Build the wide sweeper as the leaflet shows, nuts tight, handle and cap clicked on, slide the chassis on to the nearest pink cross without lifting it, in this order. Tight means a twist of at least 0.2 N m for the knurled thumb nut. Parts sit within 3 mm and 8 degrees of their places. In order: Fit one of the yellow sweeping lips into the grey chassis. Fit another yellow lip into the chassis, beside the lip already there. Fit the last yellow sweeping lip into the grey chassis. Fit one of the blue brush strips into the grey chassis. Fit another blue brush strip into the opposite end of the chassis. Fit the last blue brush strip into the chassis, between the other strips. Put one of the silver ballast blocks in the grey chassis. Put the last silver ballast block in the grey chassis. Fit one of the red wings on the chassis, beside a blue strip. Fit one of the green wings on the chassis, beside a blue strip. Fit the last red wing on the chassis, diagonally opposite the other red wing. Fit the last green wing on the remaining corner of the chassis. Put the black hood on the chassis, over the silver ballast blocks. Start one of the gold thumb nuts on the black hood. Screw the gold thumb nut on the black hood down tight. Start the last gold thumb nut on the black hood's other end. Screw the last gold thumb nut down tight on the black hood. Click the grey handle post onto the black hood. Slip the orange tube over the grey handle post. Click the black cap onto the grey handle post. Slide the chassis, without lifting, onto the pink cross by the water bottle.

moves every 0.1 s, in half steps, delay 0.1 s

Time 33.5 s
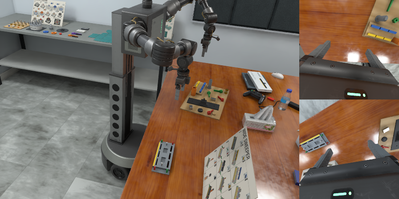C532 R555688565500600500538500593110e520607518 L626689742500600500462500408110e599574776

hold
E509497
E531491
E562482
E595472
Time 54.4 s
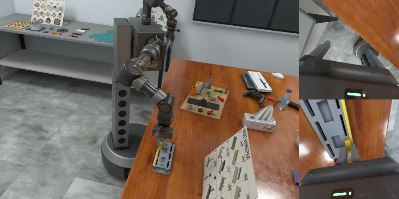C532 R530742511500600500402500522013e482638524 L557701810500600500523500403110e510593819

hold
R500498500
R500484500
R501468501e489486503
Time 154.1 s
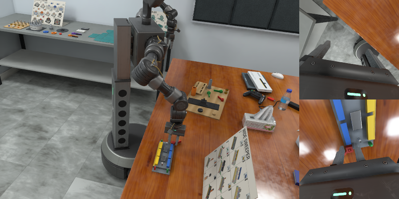C532 R547742518500600500402500521030e501632518 L557701810500600500523500403110e509593819

R500468500
R505456510e483484503
R515452522500502500500e490486502
R534472546500508500500e515500495
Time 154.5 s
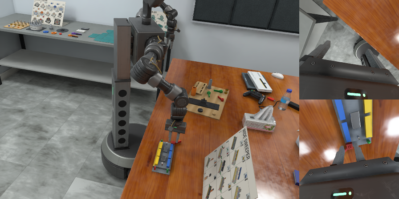C532 R548734519500600500402500522030e498629519 L557701810500600500523500403110e510592819

R549496568500512500503
R560508579500512500500
R563510587501514501500
R564506590501514501500
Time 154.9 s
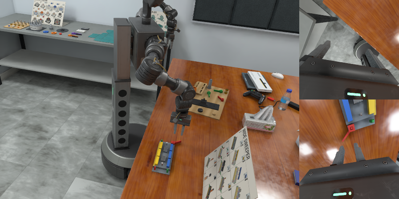C532 R557733531500600499404500529033e507631517 L557701810500600500523500403110e510593819

R564500590500514500500
R565500591500514500500
R564500590500514500500
R564500590500514500503
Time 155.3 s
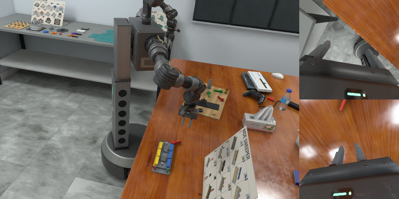C532 R571733551500600499408500539033e530636517 L557701810500600500523500403110e510593819

R562500592501514499500
R559500594501514499500
R557500592500514500500
R554500595500514500500e616516560
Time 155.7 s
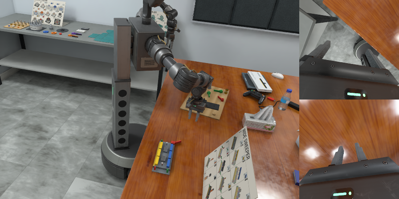C532 R586733573500600500413500549036e561643526 L557701810500600500523500403110e510593819

R550498599501514501500e611506566
R547496599501514501500e606498575
R544494599500514500500e604478585
R545490601500514500500e600466595
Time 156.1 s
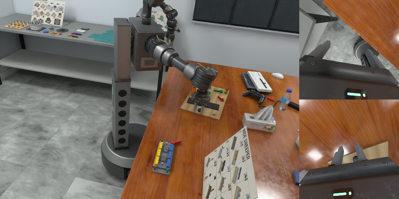C532 R596733594499600500419500558036e585642543 L557701810500600500523500403110e510592819

R547484599500514500500e586470595
R545482598500514500500e574472594
R544480596500514500500e564468599
R544484599500514500500e557476597
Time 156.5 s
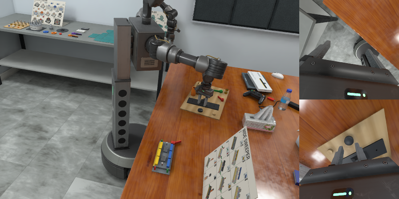C532 R607730616500600500425500567036e602635564 L557701810500600500523500403110e510592819

R544488599501514499500e545490595
R545494601501514499500e540496595
R545504598500514500500e534504598
R545512598500514500500e528512598
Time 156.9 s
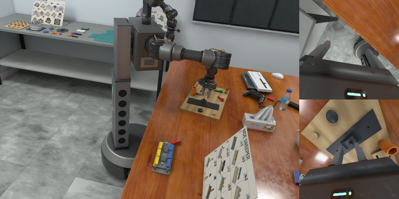C532 R615728635500600500432500573036e609634580 L557701810500600500523500403110e510592819

R545516598500514500500e523516598
R545512598501514499500e516512600 Le500502500
R544508596501514499500
R541502591501512499500
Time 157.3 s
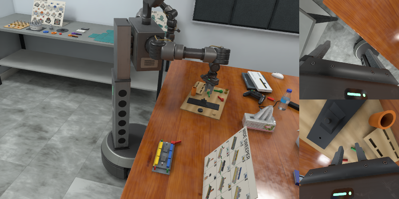C532 R626731658499600500441500581036e614637607 L557701810500600500523500403110e510593819

R535500577501510499500
R523508549500506497500
R511520524
R504516507500502500500
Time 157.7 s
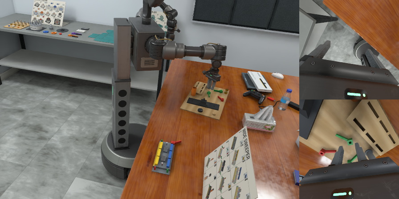C532 R632731672500600500447500584036e614638619 L557701810500600500523500403110e510593819

hold
R501500499
hold
R500502500
R499516499
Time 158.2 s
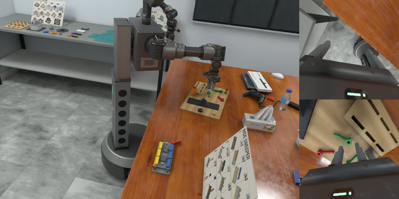C532 R633734673500600500447500585036e614640621 L557701810500600500523500403110e510593819

R500530497501502499500
R501534499
R500530500
R500518500
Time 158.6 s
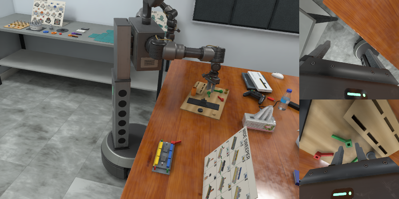C532 R633740673500600500448500585036e614645621 L557701810500600500523500403110e510593819

R500506500
hold
R499500499500500500464
hold
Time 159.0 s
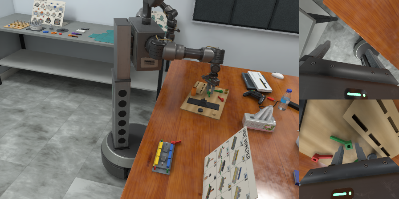C532 R633741673500600500448500585036e614645621 L557701810500600500523500403110e510593819

hold
hold
hold
hold
R500484497
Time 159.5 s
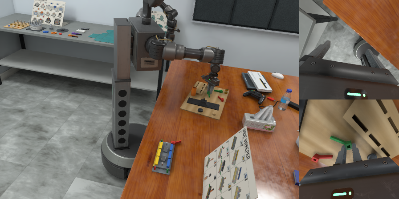C532 R633741673500600500448500585019e614645621 L557701810500600500523500403110e510593819

R498470487e505470489
R495464462500496500500e506468459
R491466434500492500500e505470431
R489472410500490500500
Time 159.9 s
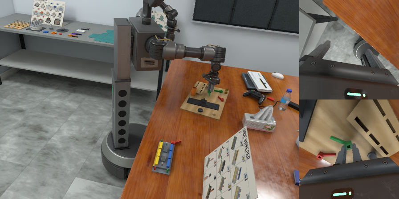C532 R632735667501600500446500584019e614639612 L557701810500600500523500403110e510593819

R488480396500490503500
R487486391500490503500
R487486394500490500500
R487490391499490499500
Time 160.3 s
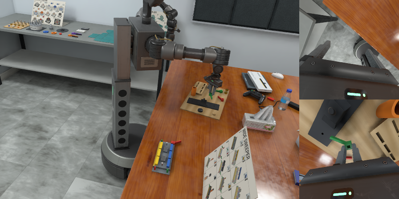C532 R630731648500600500441500581019e613637596 L557701809500600500523500403110e510592820

R487494391499490501500e470488406
R487496391499488501500e466482408
R487496391499488501500
R487496394500490500500
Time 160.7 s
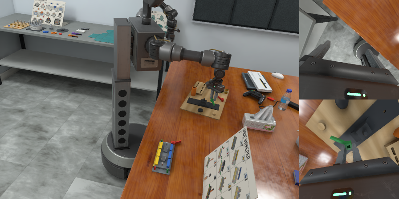C532 R627730622500600500433500575019e604633569 L557701810500600500523500403110e510593819

R484498392500490500500
R483496393500490500500
R483496393500490500500
R480498396500490500500e437496427
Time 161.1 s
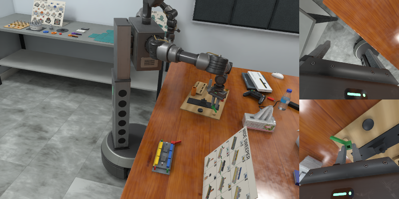C532 R623729598500600500428500569019e592633550 L557701810500600500523500403110e510593819

R474498393499488501500e436494434
R470496395497488500500
R464496398499490499500
R459498401500490500500
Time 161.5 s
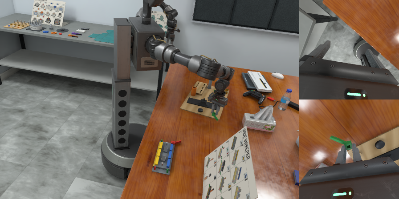C532 R617728576500600500422500563019e576633535 L557701810500600500523500403110e510593819

R452498402500490500500
R449498405500490500500
R443498408499488501500
R439500410497488500500
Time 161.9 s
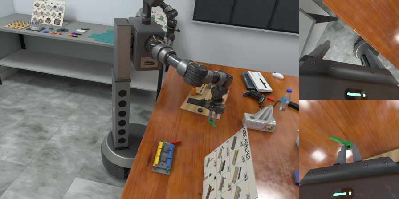C532 R607728554500600501417500556019e557637524 L557701810500600500523500403110e510593819

R437500413499490499500
R432500414500490500500
R431500416500490500500
R431502416499490501500e416500484
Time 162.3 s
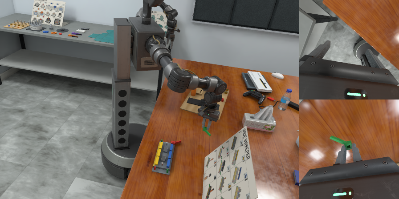C532 R595728538500600501413500550019e541641519 L557701810500600500523500403110e510593819

R431502416499490501500e425480490
R428502416499488501500e430468492
R431502419499488499500e438462496 Le500498500
R430502414499490499500e443466502
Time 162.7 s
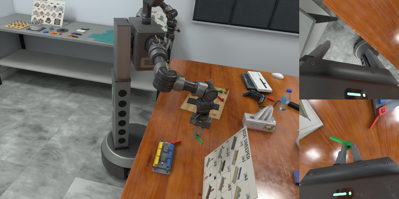C532 R580728520500600500410499543019e524638516 L557701810500600500523500403110e510593819

R430502414499490499500e448478503
R431504416500490500500e453488503 L500500500
R430506417500490500500e463492504
R430506417500488500500
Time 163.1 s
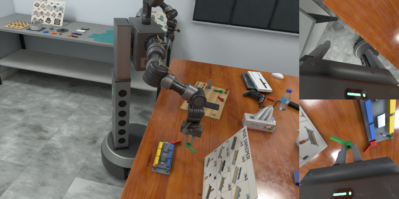C532 R564729501500600500407500535019e512633517 L557701810500600500523500403110e510593819

R430504417499488499500
R430506417497490500500
R431508419499490501500
R437508424500490500500
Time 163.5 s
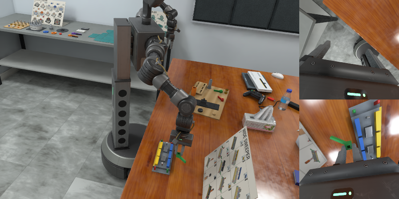C532 R549730483500600500404500528019e508630517 L557701810500600500523500403110e510593819

R446508432500492500500
R463514454497494500500
R480520478
R493514493
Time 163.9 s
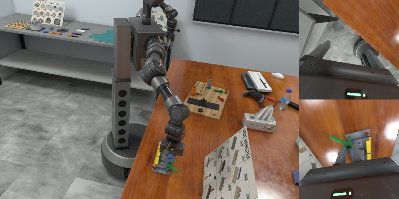C532 R537733469500600500402500521019e511632517 L557701809500600500523500403110e509593819

R499504499500500500500
R501500501
hold
hold
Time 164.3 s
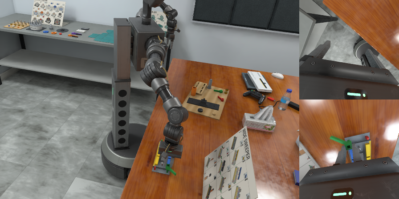C532 R537734469500600500402500521019e511633517 L557701810500600500523500403110e510593819

hold
R500506500
R500510500
R500514500
R500514500
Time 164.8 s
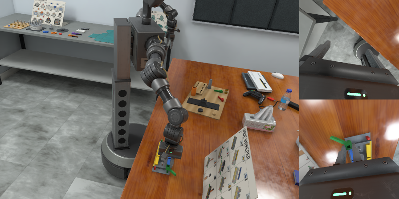C532 R537736469500600500402500521019e511633517 L557701810500600500523500403110e510593819

R500518500
R500522500
R501520501
R500518500
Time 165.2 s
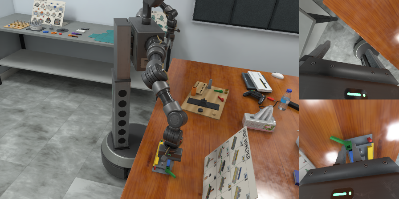C532 R537740469500600500402500521019e513636517 L557701810500600500523500403110e510593819

hold
hold
R500502500
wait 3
R500500500500500500511
hold
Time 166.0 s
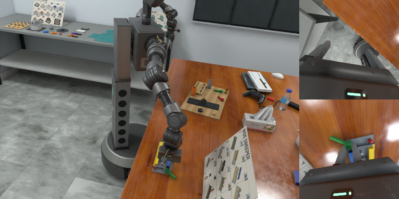C532 R537742469500600500402500521019e513637517 L557701810500600500523500403110e510593819

hold
hold
R500496500
R500484500
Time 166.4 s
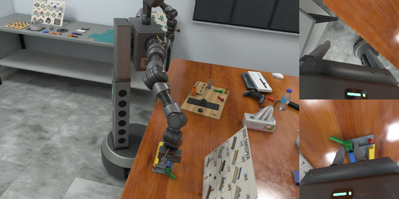C532 R537742469500600500402500521030e513637517 L557701810500600500523500403110e510593819

R500468503e484486502
R506454511500502500500
R515450525500506500500
R531470549500512500500
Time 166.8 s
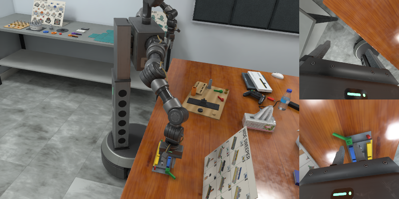C532 R538734470500600499403500522030e510634517 L557701810500600500523500403110e510593819

R547494572500518500500
R558508585501522499500
R559510589503524500503
R561510593501526501500e507520498
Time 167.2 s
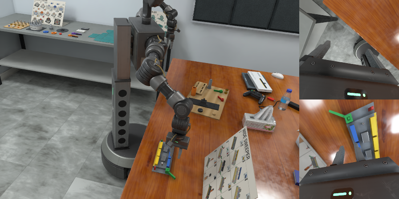C532 R550733488500600500408500538030e506632518 L557701810500600500523500403110e510593819

R561506593500526500500
R561504593501524499500
R561502596503524500500
R562502594501524501500
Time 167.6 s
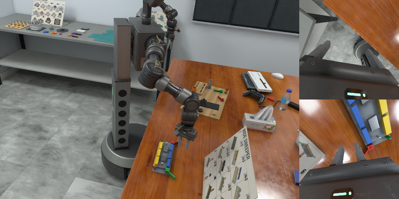C532 R561734506500600499415500553033e508635517 L557701810500600500523500403110e510593819

R561500593500526500500
R561500593501526499500e557516498
R561500596501524499503e565516501
R559500592501524501500
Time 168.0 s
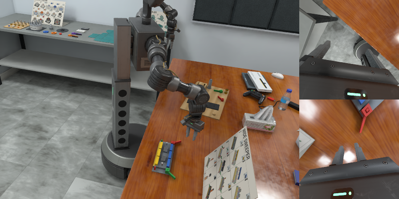C532 R576734529501600499428501569036e523639516 L557701810500600500523500403110e510593819

R561500593501526501500
R562500594501526501500
R561500593500524500500
R559500592500524500500
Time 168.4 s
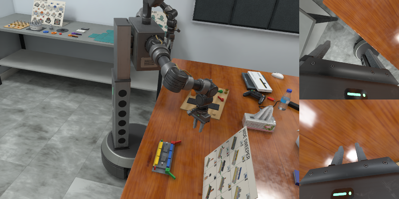C532 R589734549500600499442500581036e544639519 L557701810500600500523500403110e510593819

R559500594501524499500
R559500592501524499500
R559498592500526500500
R562498594500526500500e601502556
